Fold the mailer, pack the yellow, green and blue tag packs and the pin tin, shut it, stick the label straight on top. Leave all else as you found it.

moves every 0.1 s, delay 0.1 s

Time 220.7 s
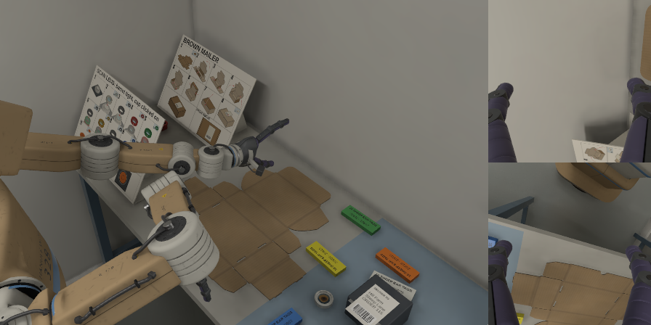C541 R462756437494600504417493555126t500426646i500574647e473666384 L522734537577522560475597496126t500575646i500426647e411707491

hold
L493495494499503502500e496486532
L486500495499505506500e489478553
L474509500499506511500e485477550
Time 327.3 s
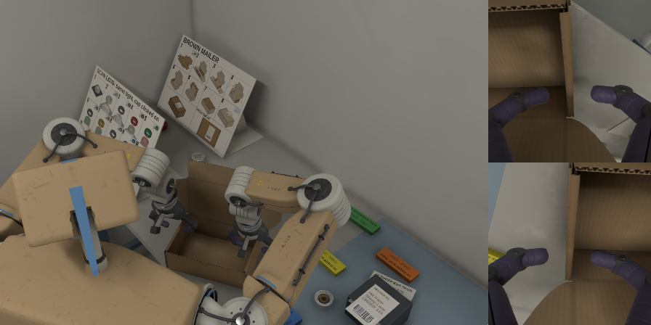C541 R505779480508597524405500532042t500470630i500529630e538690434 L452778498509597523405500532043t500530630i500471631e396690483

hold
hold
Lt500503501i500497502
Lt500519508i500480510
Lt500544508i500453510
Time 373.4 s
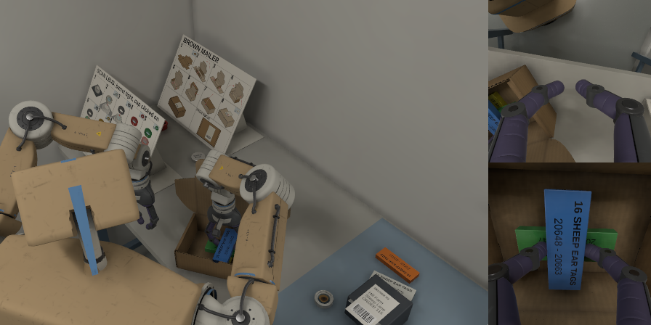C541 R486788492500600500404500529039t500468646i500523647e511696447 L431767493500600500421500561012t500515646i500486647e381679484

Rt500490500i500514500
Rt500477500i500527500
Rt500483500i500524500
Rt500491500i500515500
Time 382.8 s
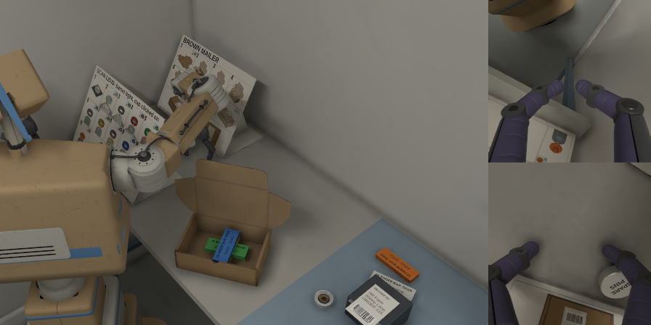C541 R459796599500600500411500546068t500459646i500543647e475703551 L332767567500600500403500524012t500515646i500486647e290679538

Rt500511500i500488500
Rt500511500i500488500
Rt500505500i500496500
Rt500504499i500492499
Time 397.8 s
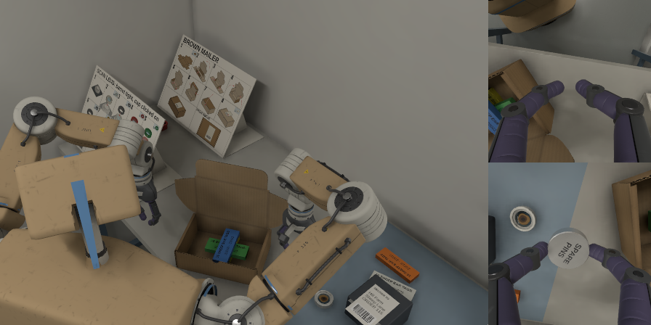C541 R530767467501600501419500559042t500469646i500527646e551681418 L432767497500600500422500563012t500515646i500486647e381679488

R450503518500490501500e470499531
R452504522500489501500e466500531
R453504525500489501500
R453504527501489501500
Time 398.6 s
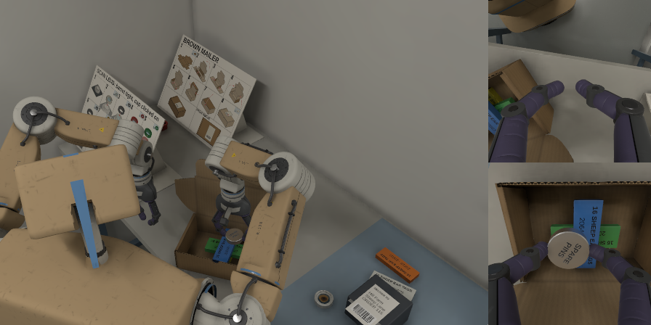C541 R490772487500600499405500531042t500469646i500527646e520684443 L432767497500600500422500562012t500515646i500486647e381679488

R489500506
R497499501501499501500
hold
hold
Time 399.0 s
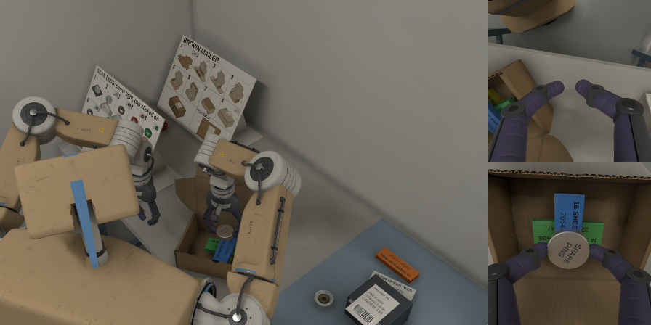C541 R486773490500600500404500528042t500469646i500527646e513685446 L432767497500600500422500563012t500515646i500486647e381679488

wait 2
R501499498
R502499498
R502499498
hold
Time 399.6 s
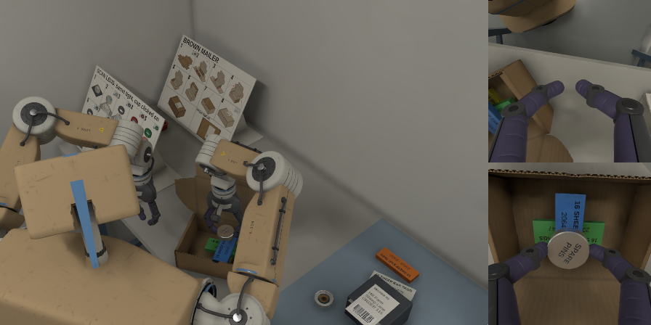C541 R486773490500600500404500528042t500469646i500527646e514685445 L432767497500600500422500563012t500515646i500486647e381679488

hold
R500505499
R499511500
R499518502500500499500
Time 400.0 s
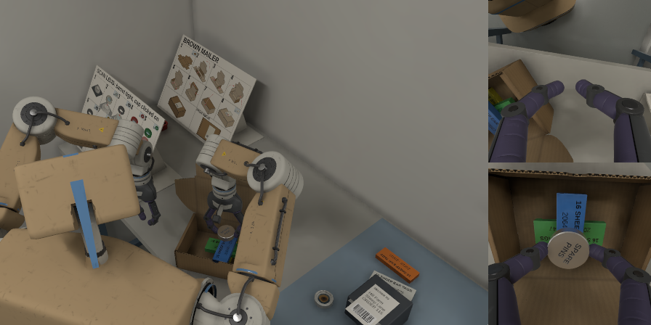C541 R486774490500600500404500528042t500469646i500527646e514686446 L432767497500600500422500562012t500515646i500486647e381679488

R499521502e493513507
R499517501e495510505
R500512499
hold
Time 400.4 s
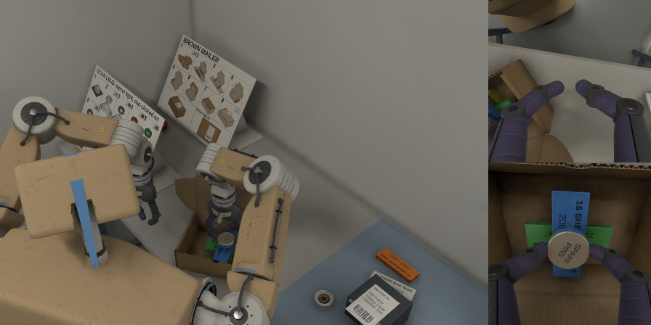C541 R486782491501600500404501528042t500469646i500527646e513690448 L432767497500600500422500563012t500515646i500486647e381679488

R500500498
hold
R500499499
Rt500510498i500485496
Rt500503499i500495499
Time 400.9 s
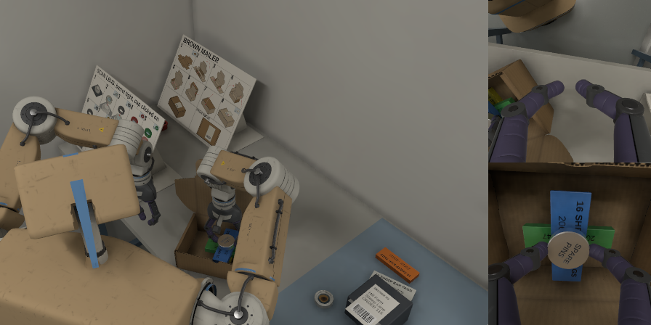C541 R486784491501600500404500528042t500469646i500528646e513691448 L432767497500600500422500563012t500515646i500486647e381679488

Rt500499500i500501500
Rt500497500i500503500
Rt500495500i500505500
Rt500487500i500515500
Rt500490500i500512500
Rt500495500
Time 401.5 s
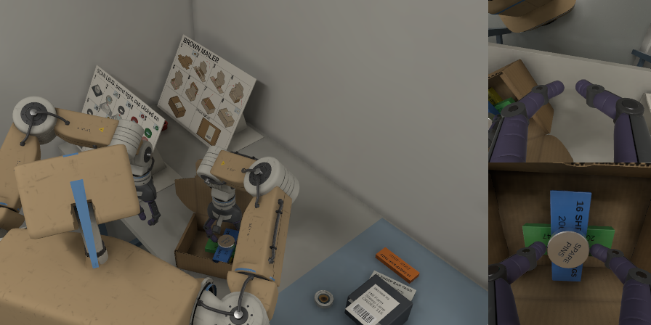C541 R486784491501600500404500528055t500462646i500534647e513691448 L432767497500600500422500563012t500515646i500486647e381679488

hold
hold
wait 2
R500497498
R500489498
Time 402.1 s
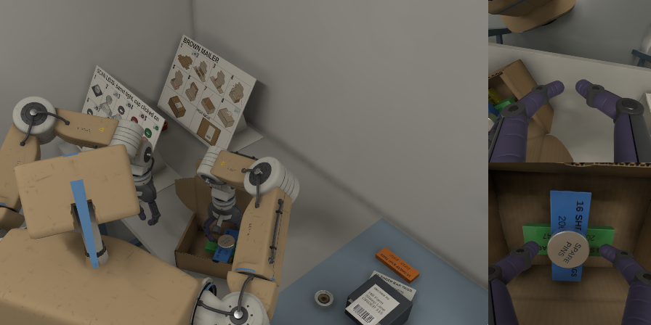C541 R486784491501600500404500528068t500457646i500542647e513691448 L432767497500600500422500563012t500515646i500486647e381679488

R500481499
R500476499
R500478498
R500486498
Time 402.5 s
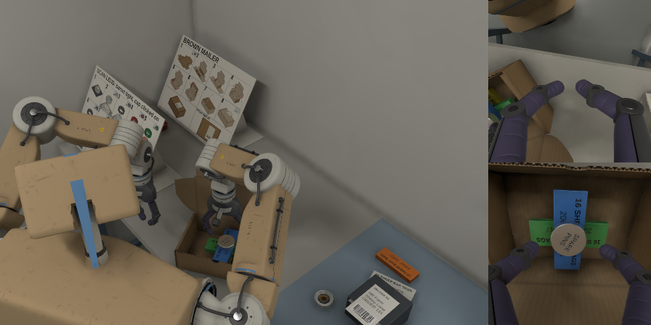C541 R486776492500600501404500528068t500457646i500542647e513687447 L432767497500600500422500563012t500515646i500486647e381679488

R500494499
hold
hold
R500499498501499500500t500506500i500494500 L501496501501505497500t500506500i500494500
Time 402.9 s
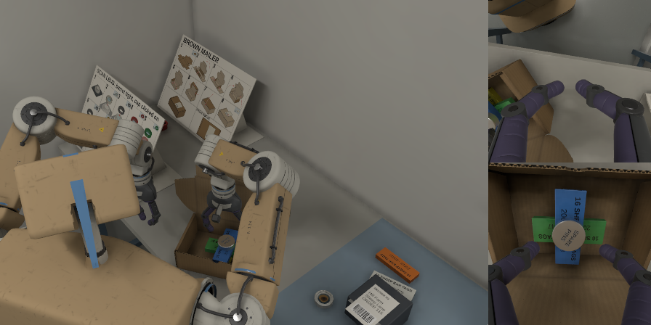C541 R486774492501600500404500528068t500457646i500542647e513685446 L432767497500600500422500562012t500515646i500486647e381679488

R500499498503496501500t500512500i500488500 L502494503503511494500t500518500i500482500
R500499498505492502500t500512500i500488500 L502491506505519490500t500525500i500474500
R500499497508489502500t500512500i500488500 L503487509506526486500
R500499497511486503500t500512500i500488500 L504486511506530485500
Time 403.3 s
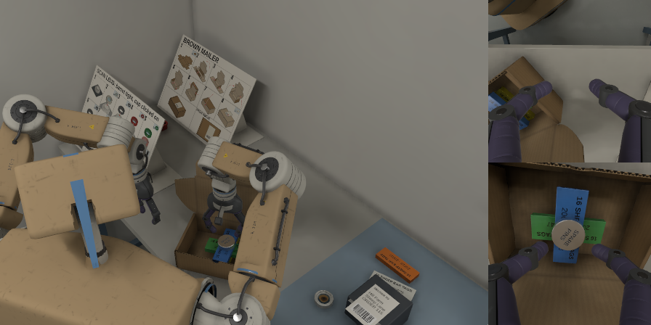C541 R486774491499600506402497520047t500469646i500532647e516685445 L434765500511599504437504578050t500535646i500468647e376678489

R500499497512484503500t500512500i500488500 L504486512506530484500
R501499497512483504500t500511500i500488500 L505486513507531484500
R501499497512483504500t500504499i500493498e525500487 L505486512507530484500e469508502
R501500497512483503500t500514494i500479491 L505487512508529484500e473509501
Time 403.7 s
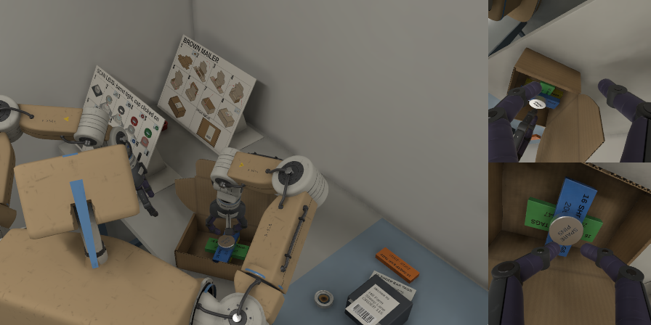C541 R486774491490597522400491495020t500483646i500519647e527684440 L436759506536593502480506598065t500541646i500460647e360680491

R501499497512483503500t500504499i500494498 L504487512510529484500
R502499498512483504500t500512496i500484494 L504487511513526484500
R502500498513483504500t500494503i500508504 L505487512517525483500
R502500497513483504500t500503499i500495499 L505487512520523483500
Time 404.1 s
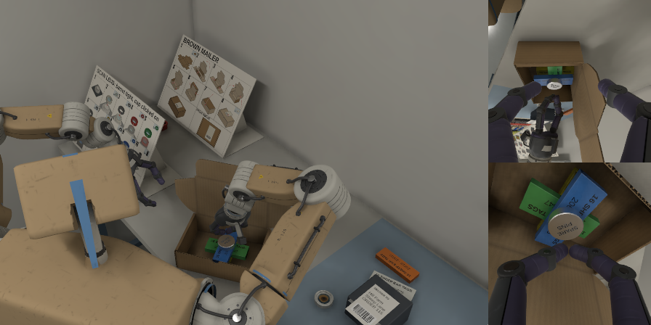C541 R486774491479591536406490468000t500492643i500505642e537685434 L439754511557582497521489597065t500541646i500460647e349684491

R501500497512483504500t500494503i500509504 L505487511521522482500
R501499498512483504500i500506503 L505487511521522482500
R501500498512483503500 L504487512521521482500
R502500499511484503500 L505487512521521482500
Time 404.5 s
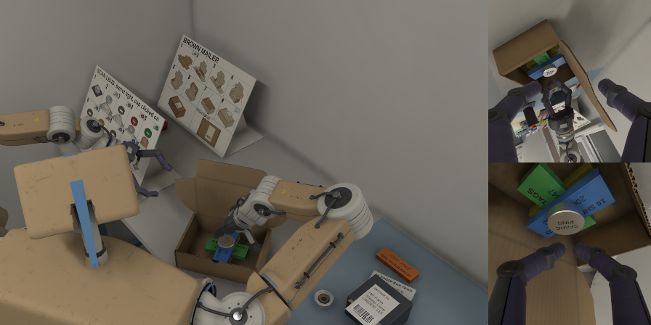C541 R486774491464582544418494443010t500486646i500512646e548691428 L442748517576565498543452576065t500541646i500460647e340690491

R502499499509487503500t500499500 L505488511520520483500
R501499498507491502500 L504490509516516487500e502511504
R500499498505494501500 L502493506511510491500e503506503
L501496502505505495500
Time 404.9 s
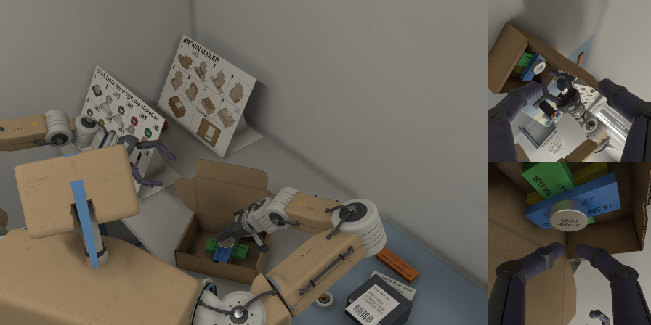C541 R486774491454575547429500430013t500485646i500514647e555697422 L444743521587549491547426548065t500541646i500460647e337697492

hold
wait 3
R500499499
L501498498
L502498497
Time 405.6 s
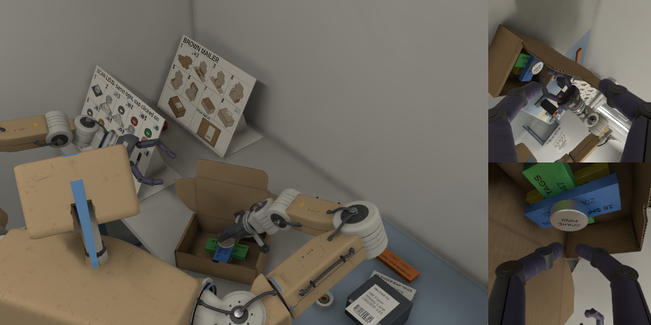C541 R487774491453575547430500429013t500485646i500514647e556698421 L444743522588547490546424545065t500541646i500460647e337697492

hold
hold
hold
R500503499 L505499498
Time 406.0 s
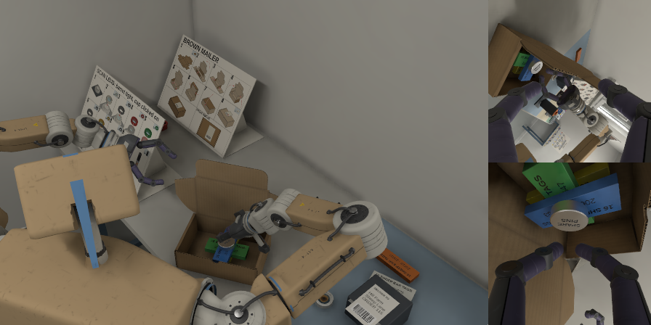C541 R487774491453575547430500429013t500485646i500514647e556698422 L445743521588547490546424545065t500541646i500460647e337697492

R499507499500500501500e498503504 L512499496
R499511499500501501500 L522499493
R499514499 L529499491501500500500
R500513498 L533499489
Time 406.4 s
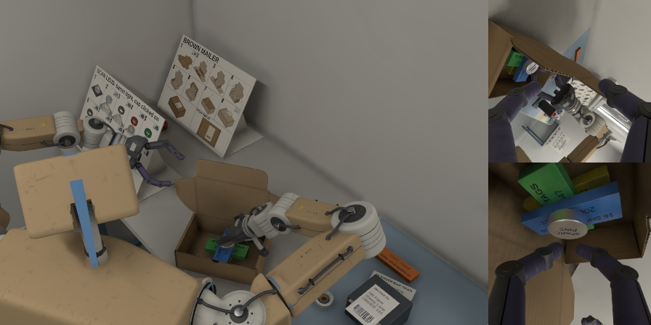C541 R486778491453574547429500429013t500485646i500514647e555699423 L452743520588547490546424545065t500541646i500460647e341697494

R500509498 L535499489
R500508498 L533498490
R500511498 L532499492501501500500
R501512498 L527499497502501500500
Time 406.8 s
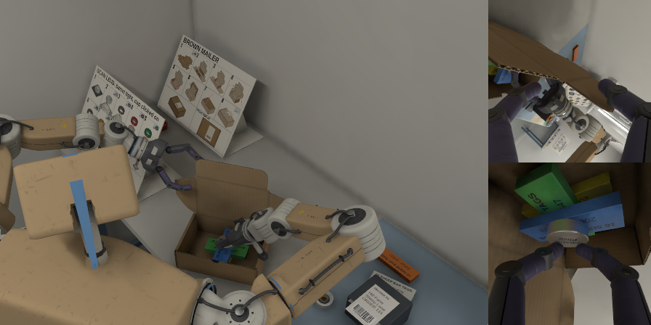C541 R486781491452573548429500430012t500485645i500514646e555702423 L466743515588547489547423544065t500541646i500460647e353697497

L521498502503500499500
Rt500503499i500494498 L511499502
Rt500507498i500488496
Rt500511496i500481493
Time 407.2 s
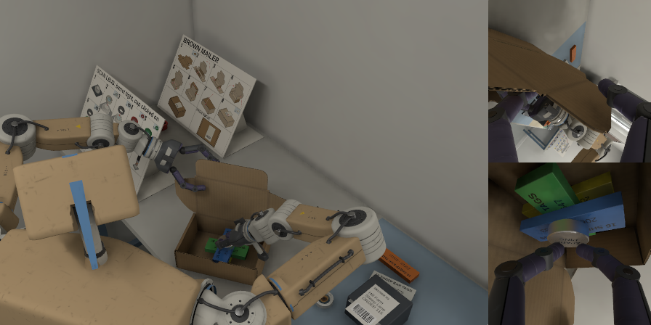C541 R486781491452573549429500430011t500486645i500514645e556703423 L474743516588547490547422542065t500541646i500460647e361698498

Rt500511496i500482492 L499498499
Rt500494504i500509504
Rt500491505
Rt500490505
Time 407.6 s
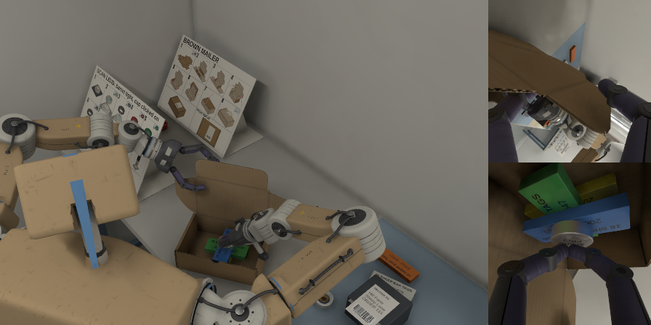C541 R486781492452573549429501430000t500491643i500506643e556703423 L474743516588547490546422542065t500541646i500460647e361698498

Rt500490505i500508503 L499498499
Rt500489505i500509503
Rt500488505i500510503
Rt500488505i500510503
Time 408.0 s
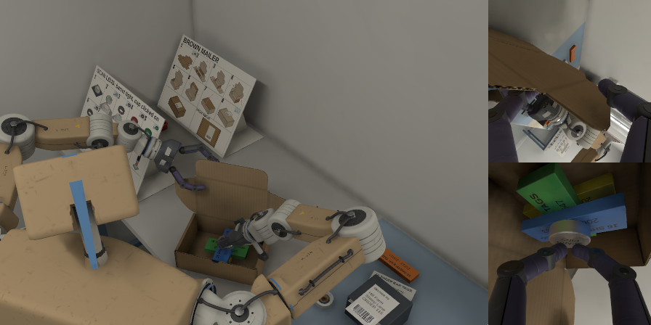C541 R486781491452573549429501430004t500489644i500510645e556703423 L474743515588547490546422542065t500541646i500460647e361698498

Rt500487506i500510504
Rt500486506i500510504 L499500499503500500500t500488500i500512500
Ri500510504 L499500497508500500500
Rt500485505 L499500495516501500500t500488500i500512500e498490497
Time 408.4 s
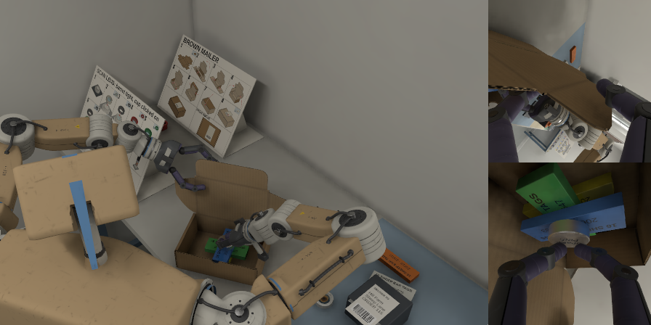C541 R486781491452573549429501429008t500488645i500513646e556703423 L474743515588547492546421539055t500535646i500464647e361698498

Rt500485505i500510504 L499501492524502500500t500488500i500512500e497486496
Rt500484505 L498503490530503501500t500495500i500506500e498487496
Rt500484505 L498503491533505501500t500490497i500516496e499488496
Rt500484504i500510503 L498506493532506503500t500478491i500534485
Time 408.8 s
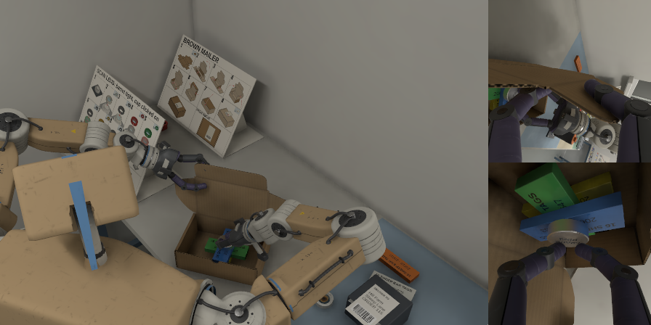C541 R486781491452573549429501429010t500487646i500514646e556703423 L473744512588548506547412506036t500525646i500473647e359693496

Rt500484504 L498507494533506505500t500466484i500547473
Rt500484504 L498509494533507507500
Rt500485504 L498513495533507509500t500470485i500525486
R501512498 L498513497527505508500t500474489i500520490
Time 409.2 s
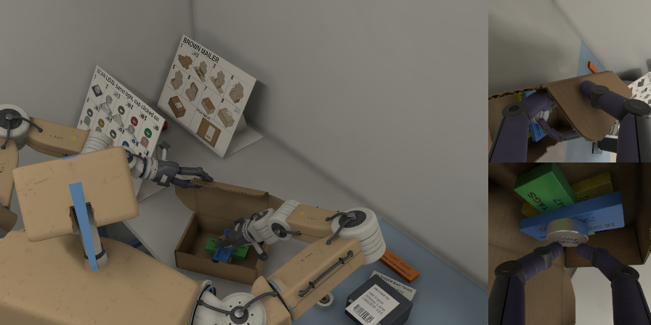C541 R486781491452573549429501429015t500484646i500515647e556703423 L473745509586546520550423461007t500519644i500495639e361688495

L498513498518503507500t500478491i500516493
L498513500510503505500t500482493i500512494e504507503
Rt500490503i500507503 L499514500505503504500t500487495i500506496e502510504
L499515501503502504500t500491497i500500499e502510504
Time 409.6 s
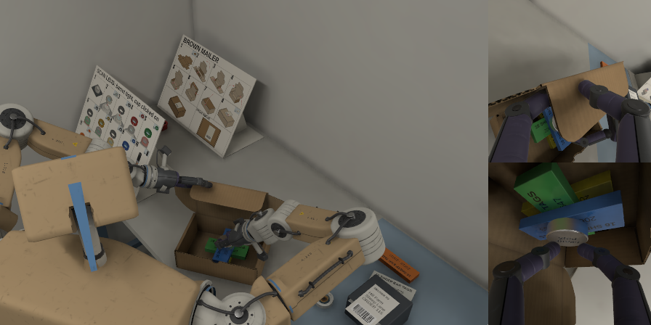C541 R486780491452573549429501429019t500481647i500517647e556703423 L472747509585545528552437443005t500518644i500497641e363688495

Rt500493502i500506502 L499515501t500493499i500495501
Rt500494502i500506502 L500514501501502503500t500495500i500491503
Rt500495502i500505502 Lt500497500i500489504
Rt500496502 L500507501t500498500i500490503
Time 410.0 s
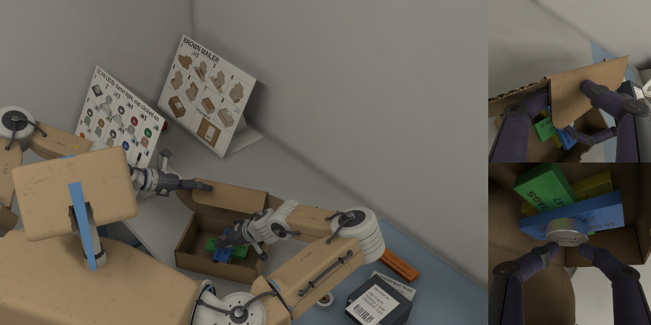C541 R486781491452573549429501429020t500481647i500517647e556703423 L472751509584546528552439440011t500519645i500492643e363690496

Rt500497501i500504502 Lt500500501i500492503
Rt500498501i500503502
Rt500498501
Rt500499501i500502502 Lt500498500
R500499499500500500500t500500501 L500499499500500500500
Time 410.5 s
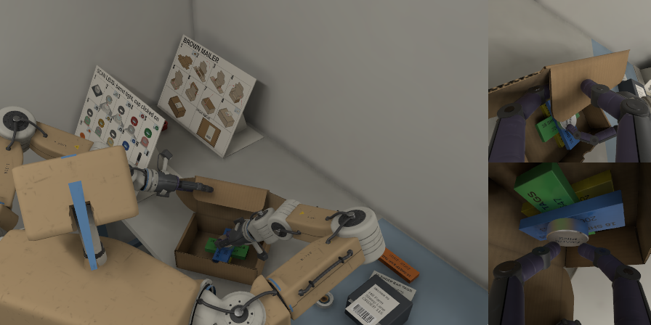C541 R486781491452573549429500429019t500481647i500517647e556703423 L472751509584546527552440440022t500521646i500482646e363691496

Ri500501502 Lt500497500i500499500
Rt500501500
Rt500502499i500499500
Ri500498499 Lt500497499
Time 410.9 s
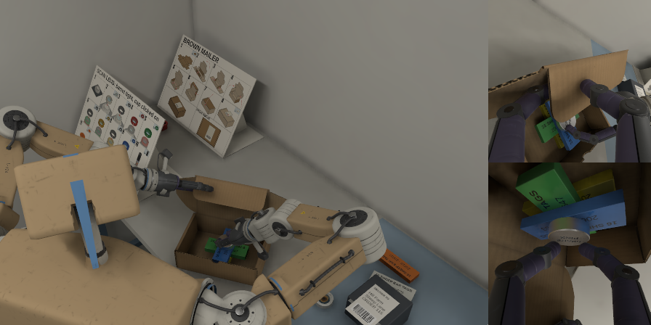C541 R486780491451572549429500429020t500482648i500518649e556703423 L472751509585546527552440440022t500520647i500482646e363691496

Rt500502499
Rt500502499i500498499
R500505498499500499500 L500503499
R501511497498500498500 L500505499499500502500
R502513497 L500506500
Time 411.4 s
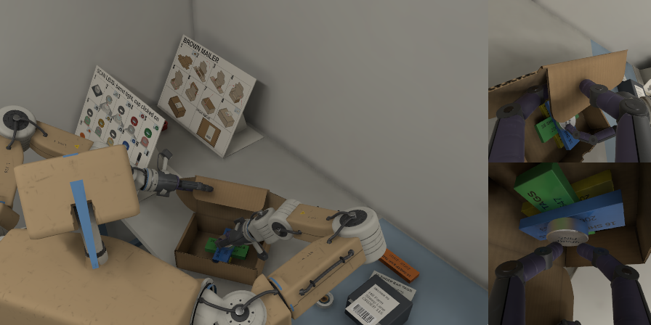C541 R486781491451572549429500429015t500484646i500516647e556703423 L472751509585546527552440440021t500519646i500481646e363691496

R502513496i500498500
R502513496497500498500 Lt500497499
hold
Lt500499499i500497500
